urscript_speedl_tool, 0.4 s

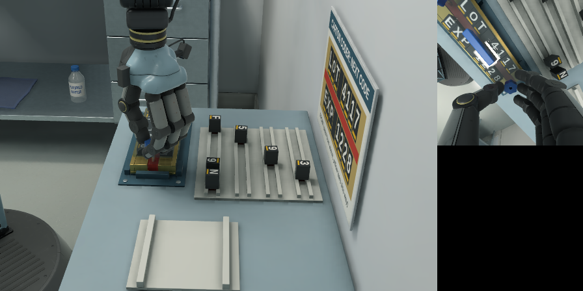R -108 493 840, 0 100 0, 77 0 -64, 26, tips 0 -24 176, 30 17 178, 0 25 179, -30 19 178. Base. Camera 572, 1 52 85, 100 -2 0

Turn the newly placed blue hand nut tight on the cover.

speedl(in_tool([-0.003, 0.002, 0.001, -0.01, 0.00, -1.45]), a=5)
rq_move(190)
set_thumb([0.000, -0.018, -0.002])
set_index([0.000, 0.025, 0.000])
set_middle([0.000, 0.014, -0.002])
set_ring([0.000, 0.020, 0.000])
set_base([0.000, 0.000, 0.000])
